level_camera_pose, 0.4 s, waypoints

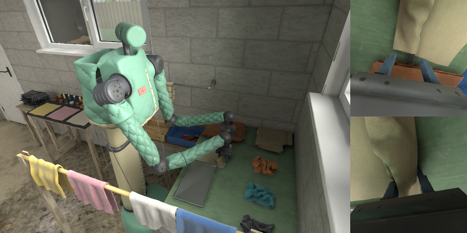R 297 1157 1198, 0 100 0, 92 0 -40, 43. L 359 1094 1381, 0 100 0, -92 0 40, 60. Base. Camera 1974, -3 53 85, 100 6 0
R574789550500600500592500460043 L590773595500600500408500540060 B500500500

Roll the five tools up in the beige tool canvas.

R574789550500600500592500460041 L590776601500600500408500540057
